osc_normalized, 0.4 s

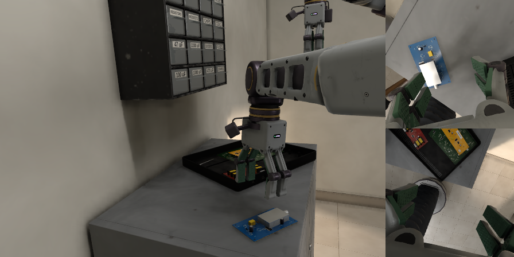R 452 -229 343, 0 0 -100, 0 -100 0, 112. L 533 201 70, 6 6 -100, 81 -58 2, 86. Camera 397 781 340, 44 -87 -22, -90 -44 -7

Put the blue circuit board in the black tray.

[0.000, 0.000, 0.000, 0.000, 0.000, 0.000, -1.00, -0.114, 0.226, -0.031, -0.098, 0.075, 0.023, -0.54]
